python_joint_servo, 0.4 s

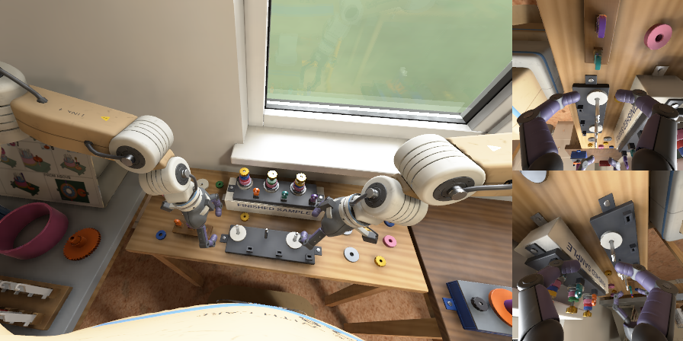R joints 90 29 -107 126 -54 -23 25, 324 -94 88, 18 36 -91, -90 44 0, 48, tips 0 -32 130, 0 32 131. L joints 92 30 -114 121 -54 -13 0, 303 140 54, 2 -26 -97, 100 7 0, 49, tips 0 33 130, 0 -32 131. Torso joints 463. Base. Camera 99 10 585, 61 8 -79, 12 -99 0
right.servo_j([1.573, 0.509, -1.866, 2.198, -0.950, -0.405, 0.434])
right.gripper.move(0.048)
right.move_thumb(0.000, -0.032, 0.130)
right.move_index(0.000, 0.032, 0.131)
left.servo_j([1.598, 0.525, -1.986, 2.114, -0.943, -0.227, -0.007])
left.gripper.move(0.049)
left.move_thumb(0.000, 0.033, 0.130)
left.move_index(0.000, -0.032, 0.131)
torso.move(0.463)
base.move(0.000, 0.000, 0.000)

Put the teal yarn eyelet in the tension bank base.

right.servo_j([1.520, 0.750, -1.880, 2.094, -0.869, -0.380, 0.295])
left.servo_j([1.678, 0.541, -2.040, 2.128, -1.021, -0.152, -0.112])
left.gripper.move(0.048)
torso.move(0.465)
